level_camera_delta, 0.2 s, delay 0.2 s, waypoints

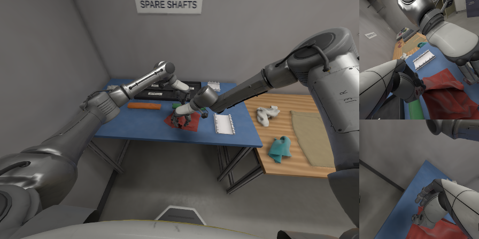R 9 538 440, -3 100 0, -100 -3 9, 30, tips 15 27 134, 25 73 135, 6 74 135, -11 74 132. L 22 494 584, 4 100 0, -100 4 9, 0, tips 18 -47 132, 26 -53 135, 6 -44 131, -11 -51 131. Base. Head 5 48. Camera 630, 0 75 66, 100 0 0

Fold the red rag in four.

R500499499502500500499t500500500i500500500m500500500r500500500 L500497500500498500500t503471484i493523488m500504497 B500500500
